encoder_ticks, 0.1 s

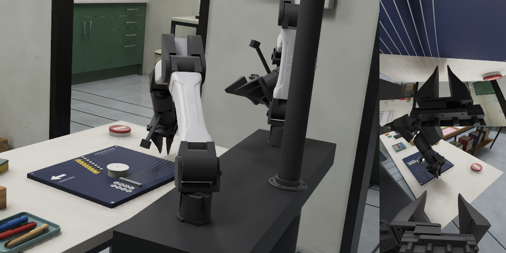R joints -73 -1 136 82 42 54, 238 -364 980, 59 61 -53, 64 -75 -15, 75. L joints 55 56 63 30 76 -23, 367 -184 809, 8 -55 -83, 99 14 1, 21. Camera -329 1274 1330, 38 -89 -26, -91 -41 8
1223,2039,3593,2983,2525,2668,75,2674,2687,2769,2385,2909,1786,21

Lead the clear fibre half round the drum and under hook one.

1223,2039,3593,2983,2525,2668,75,2674,2692,2776,2376,2909,1786,21
